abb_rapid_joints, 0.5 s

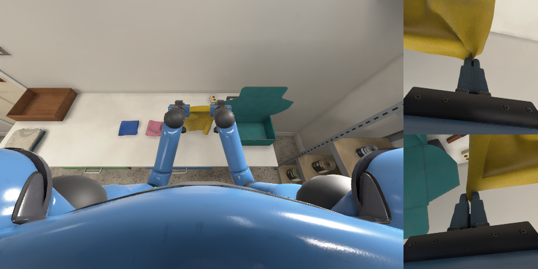R joints -23 3 126 -18 -80 18, 557 -86 303, 79 0 -62, 0 100 0, 8. L joints -20 2 127 -16 -79 16, 557 104 302, 79 -1 -62, 0 100 0, 2. Torso joints 786. Base. Head 0 63. Camera 94 0 872, 46 0 -89, 0 -100 0
T_ROB_R: MoveAbsJ [-23.2,3.1,125.8,-18.3,-79.8,18.2], vmax, fine, tool0;
T_ROB_R: g_MoveTo 8.3;
T_ROB_L: MoveAbsJ [-20.2,2.0,126.8,-15.8,-79.0,15.9], vmax, fine, tool0;
T_ROB_L: g_MoveTo 2.1;
Set_torso [786.2];
Set_base [0.0,0.0,0.0];
Set_head [0.0,62.9];

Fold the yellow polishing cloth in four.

T_ROB_R: MoveAbsJ [-23.8,0.9,130.6,-17.4,-86.1,17.8], vmax, fine, tool0;
T_ROB_R: g_MoveTo 4.4;
T_ROB_L: MoveAbsJ [-22.4,0.5,131.0,-16.2,-86.0,16.7], vmax, fine, tool0;
T_ROB_L: g_MoveTo 1.9;
Set_base [-0.1,-0.3,0.0];
